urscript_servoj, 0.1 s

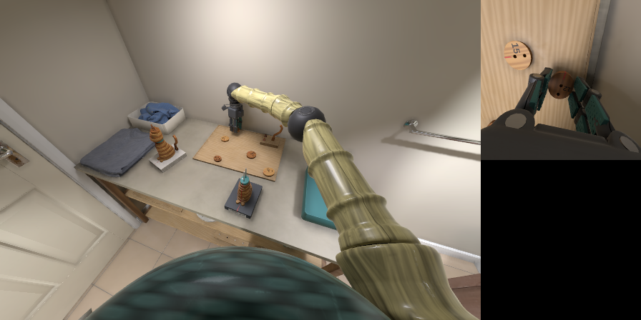R joints 91 -1 74 39 103 81 -22, 983 94 58, 0 0 -100, 87 -49 1, 42. Torso joints 608. Base. Head 4 46. Camera 131 5 657, 69 5 -73, 7 -100 0
servoj([1.5928, -0.0181, 1.2919, 0.6849, 1.7979, 1.4105, -0.3795])
rq_move(160)
set_torso([0.608])
set_base([0.000, 0.000, 0.0000])
set_head([0.0706, 0.8108])

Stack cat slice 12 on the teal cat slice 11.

servoj([1.6419, 0.0036, 1.3091, 0.7302, 1.8121, 1.4527, -0.4121])
rq_move(182)
